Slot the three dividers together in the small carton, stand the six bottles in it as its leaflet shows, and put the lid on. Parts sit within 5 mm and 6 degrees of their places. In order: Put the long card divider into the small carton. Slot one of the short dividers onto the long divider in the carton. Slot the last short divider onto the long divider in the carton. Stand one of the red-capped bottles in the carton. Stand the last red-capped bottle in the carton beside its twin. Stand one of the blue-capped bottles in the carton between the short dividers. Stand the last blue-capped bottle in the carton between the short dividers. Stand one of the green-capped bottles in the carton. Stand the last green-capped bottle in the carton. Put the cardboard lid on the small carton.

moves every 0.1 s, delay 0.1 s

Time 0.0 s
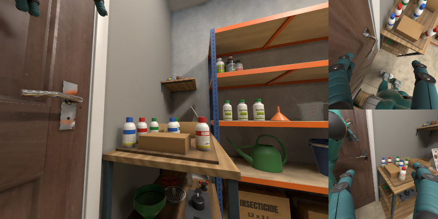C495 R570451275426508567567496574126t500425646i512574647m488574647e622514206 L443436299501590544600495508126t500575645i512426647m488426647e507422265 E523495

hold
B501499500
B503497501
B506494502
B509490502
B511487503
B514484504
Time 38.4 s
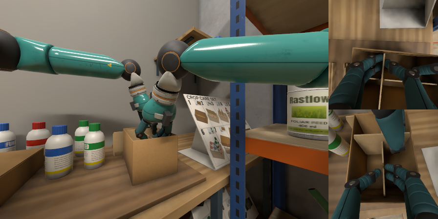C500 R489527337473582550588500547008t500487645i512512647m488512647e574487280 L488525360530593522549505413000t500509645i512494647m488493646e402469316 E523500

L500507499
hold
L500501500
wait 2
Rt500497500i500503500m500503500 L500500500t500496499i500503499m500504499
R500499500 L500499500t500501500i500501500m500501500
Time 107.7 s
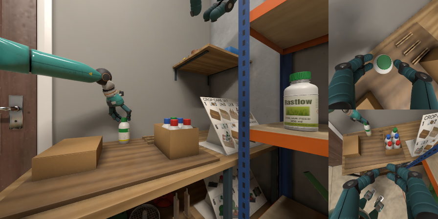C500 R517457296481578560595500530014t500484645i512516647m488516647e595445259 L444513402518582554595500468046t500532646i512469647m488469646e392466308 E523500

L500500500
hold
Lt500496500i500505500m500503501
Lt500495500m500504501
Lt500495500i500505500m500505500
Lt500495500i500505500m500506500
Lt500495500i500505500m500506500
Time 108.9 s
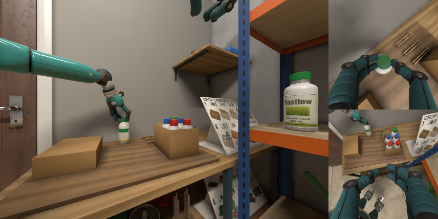C500 R517457296481578560595500530014t500484645i512516647m488516647e595445259 L444513402518582554595500468027t500525646i512481647m488481647e392466308 E523500

Lt500489497i500503498m500503498
Lt500485495i500506497m500506497
L500499500t500486495i500508497m500509497
L500496500t500488496i500509497
L500492500
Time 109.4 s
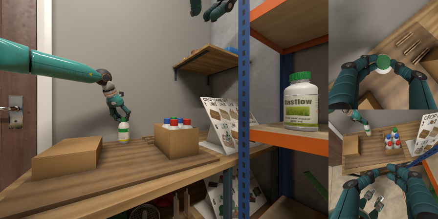C500 R517457296481578560595500530014t500484645i512516647m488516647e595445259 L443513402518582554595500468024t500522645i512481646m488480647e392466308 E523500

L504483499
L508475498
L515467496
L522462495
L528461494499500500500
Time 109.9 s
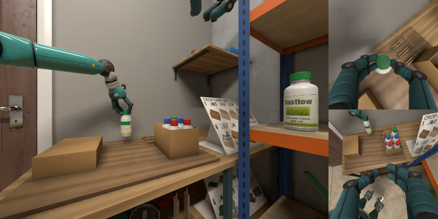C500 R517457296481578560595500530014t500484645i512516647m488516647e595445259 L448501401518582554595500468024t500522645i512481646m488481647e394464308 E523500

L532462493
L535465492
L537470491
L540479491
L544486490499500500500e526492511
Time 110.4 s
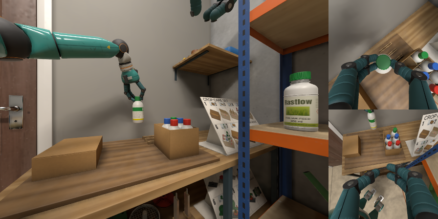C500 R517457296481578560595500530014t500484645i512516647m488516647e595445259 L466483396518582554595500468024t500522645i512481646m488481647e404460314 E523500

L547493489
L548497489
L545500490500501501500
L538499491
L526500493
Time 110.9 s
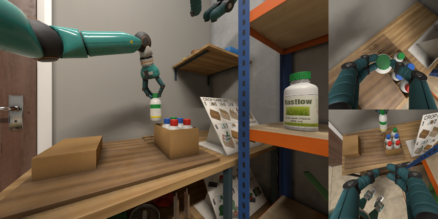C500 R517457296481578560595500530014t500484645i512516647m488516647e595445259 L490481391518583553595500468024t500522645i512481646m488481647e420457320 E523500

L516500495
L508499498
hold
hold
hold
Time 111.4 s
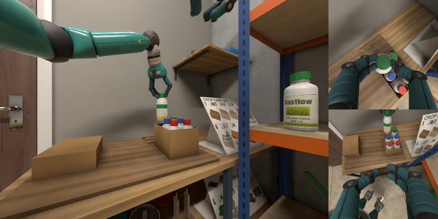C500 R517457296481578560595500530014t500484645i512516647m488516647e595445259 L497481389518583553595501468024t500522645i512481646m488481647e426457322 E523500

L499502500499500499500
L500504500
L500508501
L500512501500500499500
L499514500
L500514500
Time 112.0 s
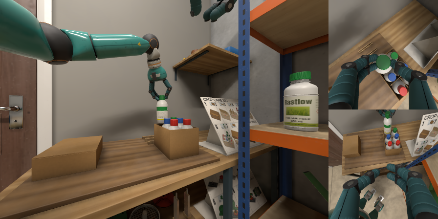C500 R517457296481578560595500530014t500484645i512516647m488516647e595445259 L497485390519583552595499468024t500522645i512481646m488481647e425459322 E523500

L500517499
L500521499
L500526499
L500531500
L500534500
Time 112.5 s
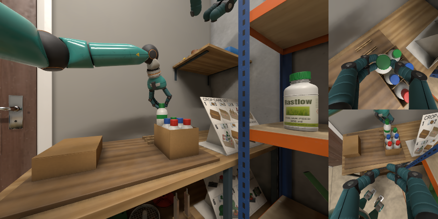C500 R517457296481578560595500530014t500484645i512516647m488516647e595445259 L496496390519583552595499468024t500522645i512481646m488481647e423464322 E523500

L500533499
L500527499
L500520500
L500512500
L500506499
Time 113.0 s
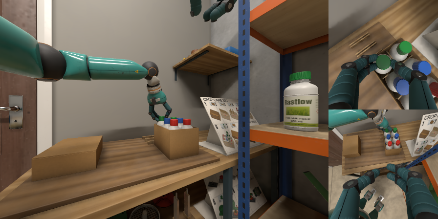C500 R517457296481578560595500530014t500484645i512516647m488516647e595445259 L497511390519583552595499468024t500522645i512481646m488481647e421470323 E523500

L499504500
hold
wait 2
Lt500494499i500504499m500505499
L499503500t500499500i500500501m500501500
L499502500t500501500i500498500m500498500
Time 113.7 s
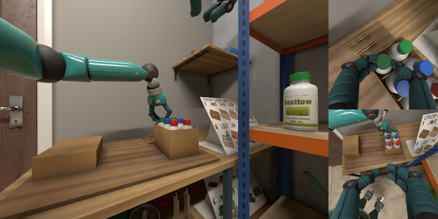C500 R517457296481578560595500530014t500484645i512516647m488516647e595446259 L497512390520583553595498468024t500522645i512481646m488481646e421471323 E523500

L499501501t500502500i500497500m500497500
L499498501t500503500i500496500m500496500
L500493500t500508500i500491500m500491500
L498484499500499500500t500509499i500491500m500491500
L494478497499498500500t500509499
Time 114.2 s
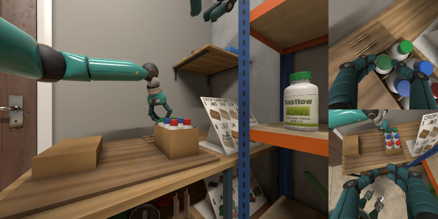C500 R517457296481578560595500530014t500484645i512516647m488516647e595445259 L497511390519583552595499468034t500528646i512476647m488476647e421470323 E523500

L486478492499496500500t500502500
L476482487498494500500t500499500
L465487482497491500500
L457492478496489500500t500498500e468487485
L453496475495488501500e465486481
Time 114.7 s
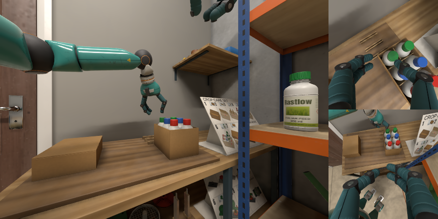C500 R517457296481578560595500530014t500484645i512516647m488516647e595445259 L486501384514584552597498477047t500533645i512469647m488469647e413465320 E523500

L452496475495487501500
L453498475495487500500
L453503476495487500500
L454508477495487500500
L455514477495487500500
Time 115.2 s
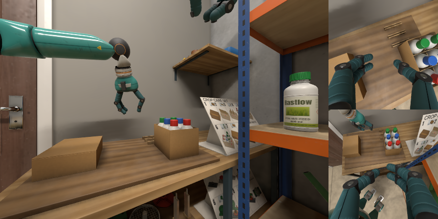C500 R517458296481578560595500530014t500484645i512516647m488516647e595446259 L461500371503588547600497501045t500532645i512469647m488469647e394459308 E523500

L456519477495487500500
L456522477495487501500
L457523478495487501500
L457523478495488500500
L460522480495489500500
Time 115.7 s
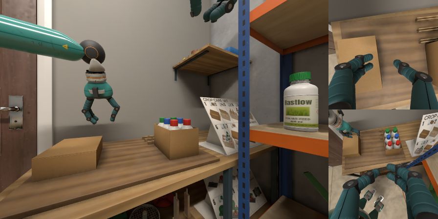C500 R517457296481578560595500530014t500484645i512516647m488516647e595446259 L436511359492592539597498525045t500532645i512469647m488469647e380455293 E523500

L465519482496490500500
L475514487497492500500
L484508492498495500500
L492504496
L498501499
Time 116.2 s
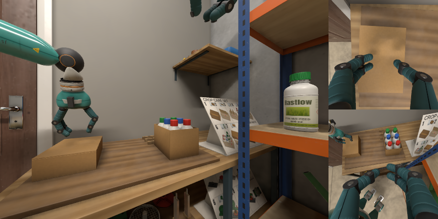C500 R517457296481578560595500530014t500484645i512516647m488516647e595446259 L420520351487594531592500540045t500532645i512469647m488469647e375451282 E523500

hold
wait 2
Lt500501500i500499500m500499500
Lt500511502i500489502m500489502
Lt500536500i500465500m500465500
Lt500555490i500448492m500448492
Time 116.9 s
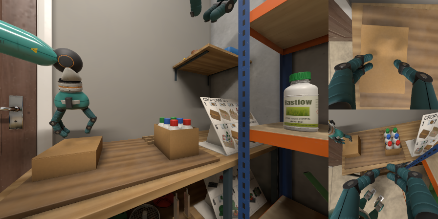C500 R517457296481578560595500530014t500484645i512516647m488516647e595446259 L419520350486594531592500540050t500534646i512467647m488467647e375451282 E523500

Lt500556480i500442481m500442481
Li500459481m500460481
Lt500519487m500478486
Lt500507494
hold
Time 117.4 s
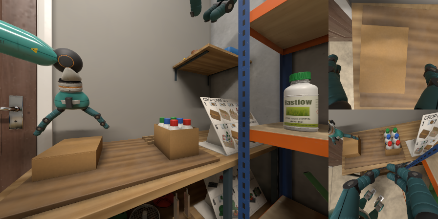C500 R517457296481578560595500530014t500484645i512516647m488516647e595446259 L419520350486594531592500540126t500598630i512400631m488401631e375451282 E523500

Lt500501498
L500501500t500494504i500506503m500507504
L500504500t500494505i500505503m500504503
L500508501t500497503i500502502
L500515501t500497503i500504502m500505503
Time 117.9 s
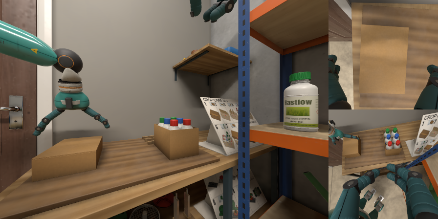C500 R517457296481578560595500530014t500484645i512516647m488516647e595446259 L419520350486594531592500540126t500598629i512403632m488403632e375451282 E523500

L500521501t500495504i500505503
L500522500t500494505i500504502
L500519500t500495504i500504503m500504503
L500513500t500498501i500501501m500501501
L500508500t500499501i500499499m500499499
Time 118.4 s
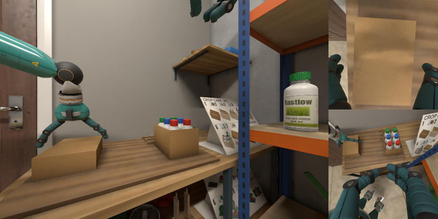C500 R517457296481578560595500530014t500484645i512516647m488516647e595446259 L419530351486594531592500540126t500592635i512407635m488408635e375453284 E523500

Lt500499501m500503502
Lt500495504i500502501m500507504
Lt500499500i500500499m500502501
Lt500501499i500504502
Lt500496503i500504503m500504503
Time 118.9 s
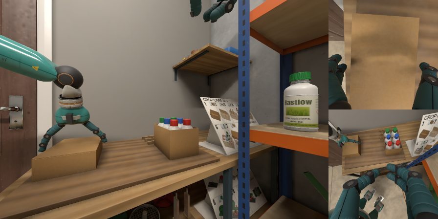C500 R517457296481578560595500530014t500484645i512516647m488516647e595446259 L419532351486594531592500540126t500589637i512408635m488412638e375453285 E523500

Lt500497503i500505504
Lt500496503
Lt500495503i500505503m500505503
Lt500494503i500505503m500505503
Lt500495503i500504503
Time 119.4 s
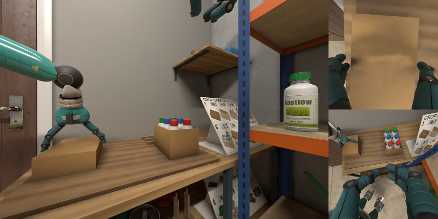C500 R517457296481578560595500530014t500484645i512516647m488516647e595446259 L419532351486594531592500540126t500584640i512414639m488417641e375453285 E523500

Lt500497502i500503502m500504502
Lt500498502i500504503m500504503
Lt500503498i500504503
Li500504503m500499499
Li500505503
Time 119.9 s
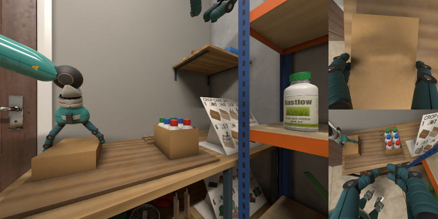C500 R517457296481578560595500530014t500484645i512516647m488516647e595446259 L419532351486594531592500540126t500582642i512420643m488421644e375453285 E523500

Li500506503
Li500507502
Lt500498501i500502500m500498499
Lt500493504i500504502m500503502
Lt500488506i500507503m500507503
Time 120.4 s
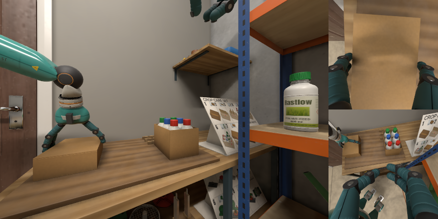C500 R517457296481578560595500530014t500484645i512516647m488516647e595446259 L419532351486594531592500540126t500583640i512426646m488420643e375453285 E523500

L500499500t500486506i500511504m500510504
L500496500t500488505i500512504
L501490500t500485506i500517504m500510504
L504480501t500485506i500518504m500511504
L509472503i500518504m500510504
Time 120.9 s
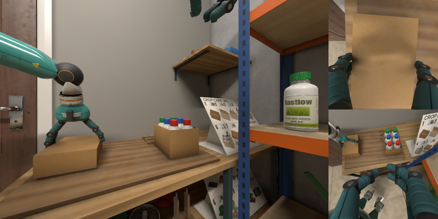C500 R517457296481578560595500530014t500484645i512516647m488516647e595446259 L420529351486594531592500540126t500580643i512427646m488426645e375453284 E523500

L518467506t500484506i500516504
L528465509500501500500t500488503i500508500m500508503
L535465511m500506502
L528475509t500507497i500491497m500496498
L513490504t500506496i500495497m500496497
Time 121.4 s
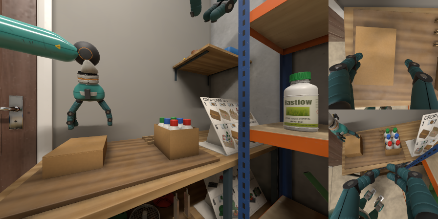C500 R517457296481578560595500530014t500484645i512516647m488516647e595446259 L433511355487594532592500539100t500559650i512445649m488438650e379455291 E523500

Lt500503496i500498498m500496497
Lt500496498i500501499m500500498
L500500500t500494499i500503499m500502499
Lt500494500i500504500m500504500
Lt500497500i500504500m500505500
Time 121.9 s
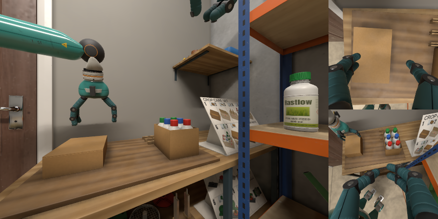C500 R517457296481578560595500530014t500484645i512516647m488516647e595446259 L434510355487594531592500540104t500561646i512443647m488436647e381456294 E523500

Lt500498500i500505500m500505500
Li500505500m500504500
Lt500498500i500505500m500505500
Lt500497500i500505500m500505500
Lt500497500i500505500m500505500
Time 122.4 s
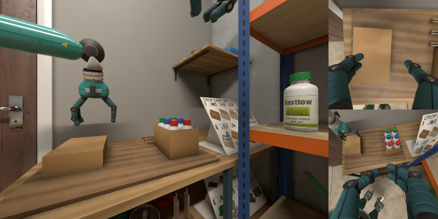C500 R517457296481578560595500530014t500484645i512516647m488516647e595446259 L434510355487594532592500540094t500557646i512449647m488443647e381456294 E523500

Lt500497500i500505500m500505500
Lt500497500i500505500m500505500
Lt500496500i500505500m500505500
Lt500496500i500505500m500505500
Lt500496500i500505500m500505500
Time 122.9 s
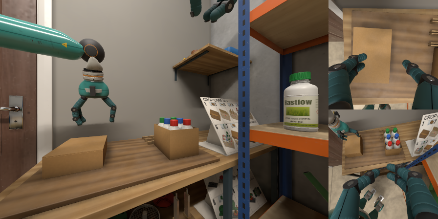C500 R517457296481578560595500530014t500484645i512516647m488516647e595446259 L434510355487594532592500540082t500552646i512457647m488450647e381456294 E523500

Lt500496500i500505500m500505500
Lt500496500i500505500m500505500
Lt500496500i500505500m500505500
Lt500496500i500505500m500505500
Lt500496500i500505500m500505500
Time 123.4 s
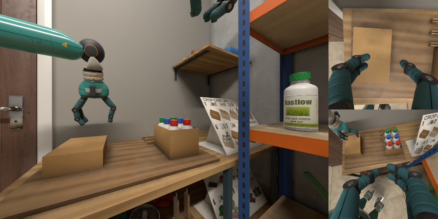C500 R517457296481578560595500530014t500484645i512516647m488516647e595446259 L434510355487594532592500540069t500547646i512464647m488457647e381456294 E523500

Lt500495500i500505500m500505500
Lt500495500i500505500m500505500
Lt500495500i500505500m500505500
Lt500495500i500505500m500505500
Lt500495500i500505500m500505500
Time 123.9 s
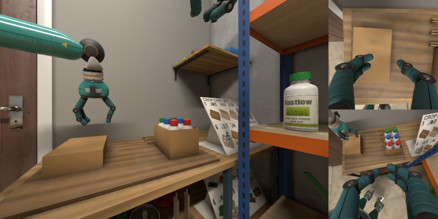C500 R517457296481578560595500530014t500484645i512516647m488516647e595446259 L434510355487594532592500540055t500540646i512470647m488464647e381456294 E523500

Lt500495500i500505500m500505500
Lt500495500i500505500m500505500
Lt500495500i500505500m500505500
Lt500495500i500505500m500505500
Lt500495500i500505500m500505500
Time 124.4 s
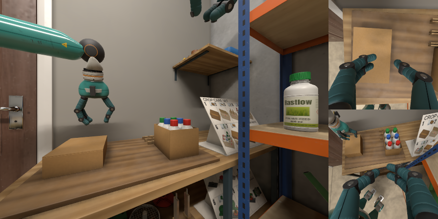C500 R517457296481578560595500530014t500484645i512516647m488516647e595446259 L434510355487594532592500540040t500532646i512478647m488471647e381456294 E523500

Lt500495500i500505500m500505500
Lt500495500i500505500m500505500
Lt500495500i500505500m500505500
Lt500495500i500505500m500505500
Lt500495500i500505500m500505500
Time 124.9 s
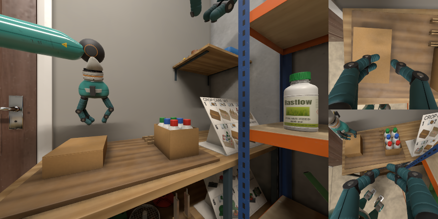C500 R517457296481578560595500530014t500484645i512516647m488516647e595446259 L434510355487594532592500540026t500525646i512485647m488478647e381456294 E523500

Lt500495500i500505500m500505500
Lt500495500i500505500m500505500
Lt500495500i500505500m500505500
Lt500495500i500506500m500505500
Lt500495500m500505500
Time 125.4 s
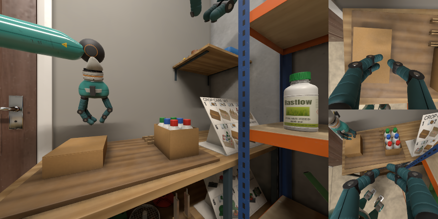C500 R517457296481578560595500530014t500484645i512516647m488516647e595446259 L434510355487594532592500540011t500517646i512492647m488486647e381456294 E523500

Lt500495500m500505500
Lt500495500m500505500
Lt500499500i500495500m500499500
Lt500509500i500486500m500490500
Lt500516500i500480500m500481500
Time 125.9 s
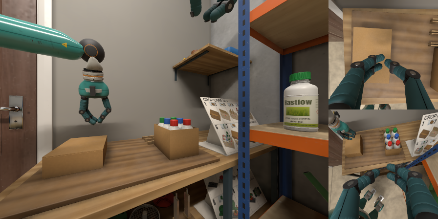C500 R517457296481578560595500530014t500484645i512516647m488516647e595446259 L434510355487594532592500540003t500512646i512493647m488490647e381456294 E523500

Lt500521500i500477500m500475500
Lt500524500i500475500m500472500
Lt500528500i500471500m500477501
Lt500529500i500472501m500473500
Lt500529499i500472499m500476499
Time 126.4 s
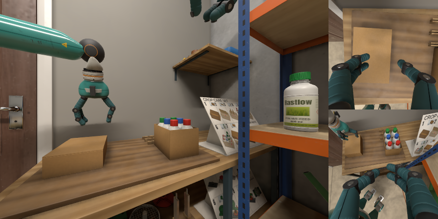C500 R517457296481578560595500530014t500484645i512516647m488516647e595446259 L434510355487594532592500540073t500546646i512457648m488455648e381456294 E523500

Lt500526498i500469496m500470496
Lt500525493i500470491m500470491
Lt500524488i500472487m500474489
Lt500525483i500475485m500477487
Lt500519486i500481488m500482488
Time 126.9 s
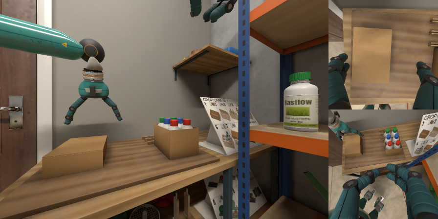C500 R517457296481578560595500530014t500484645i512516647m488516647e595446259 L434510355487594532592500540126t500587638i512413638m488413639e381456294 E523500

Lm500488491
Lt500505495
Lt500501498
hold
L499501500t500494505i500507504m500506504
L496503499t500489510i500513508
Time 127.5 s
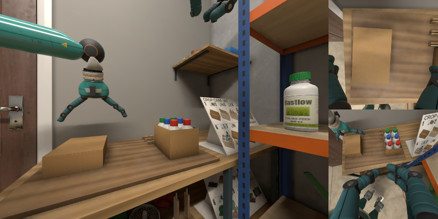C500 R517457296481578560595500530014t500484645i512516647m488516647e595446259 L434510355487594532592500540126t500602626i512398629m488400630e381456294 E523500

L491507498t500490509
L485513497i500505502m500505502
L481518497i500502501m500504502
L480521497m500504502
L483523497m500502502
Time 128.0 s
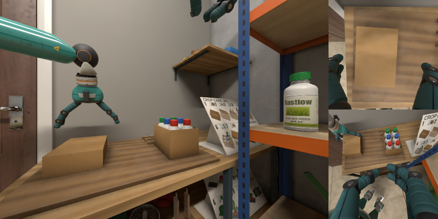C500 R517457296481578560595500530014t500484645i512516647m488516647e595446259 L430514354487594531592500540126t500591635i512410636m488407634e378455290 E523500

L489525497
L495526498m500501501
L498524500
L500519500
L500513500
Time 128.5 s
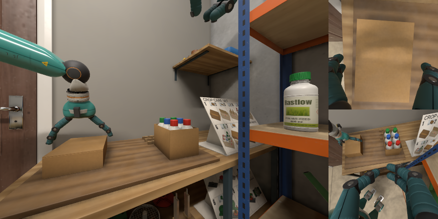C500 R517457296481578560595500530014t500484645i512516647m488516647e595446259 L423528353487594531592500539126t500591636i512410636m488410637e377455288 E523500

L500507500
L500503500
hold
hold
Lt500496503i500501501m500503502
Lt500492505i500504503m500506504
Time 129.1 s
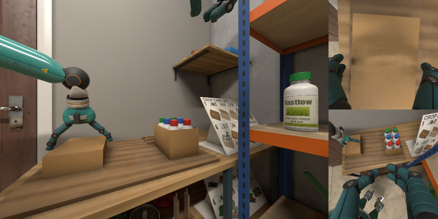C500 R517457296481578560595500530014t500484645i512516647m488516647e595446259 L423532353487594531592500539126t500591636i512410636m488410637e377456288 E523500

Lt500492505
Lt500493504i500505503m500505503
Lt500495503i500504503m500505503
Lt500499500i500504503m500504503
Lt500502499i500504503m500504503
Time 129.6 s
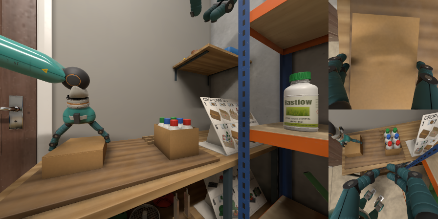C500 R517457296481578560595500530014t500484645i512516647m488516647e595446259 L423532353487594531592500539126t500582642i512415640m488417641e377456288 E523500

L500500500i500505503m500504503
Li500505503m500505503
Li500505503m500506503
Li500504503m500501501
Li500505503
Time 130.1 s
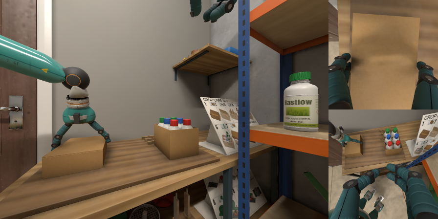C500 R517457296481578560595500530014t500484645i512516647m488516647e595446259 L423532353487594531592500539126t500584641i512421644m488422645e377456288 E523500

Li500506502
Li500507501
Lt500494503i500504501m500507502
Lt500488506i500506503m500511504
Lt500483508i500509504m500514505
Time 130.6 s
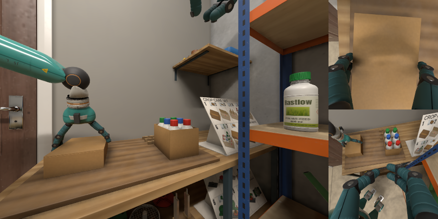C500 R517457296481578560595500530014t500484645i512516647m488516647e595446259 L423532353487594531592500539126t500584640i512428646m488423646e377456288 E523500

L500498500i500511504m500511504
L500494500t500483507i500513503m500512503
L502486501
L505477501
L512471504t500487504i500510501m500510502
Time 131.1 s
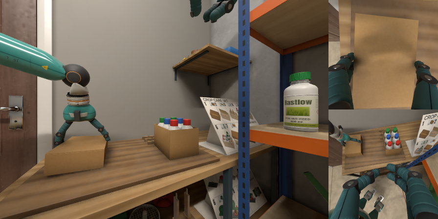C500 R517457296481578560595500530014t500484645i512516647m488516647e595446259 L424529353487594532592499539125t500575645i512433648m488432648e377455288 E523500

L520466507t500492502i500506500m500508500
L529465508t500509497i500491497m500493497
L525475507500501500500t500504496i500495497m500496497
L512489504m500497497
Lt500496499m500502499
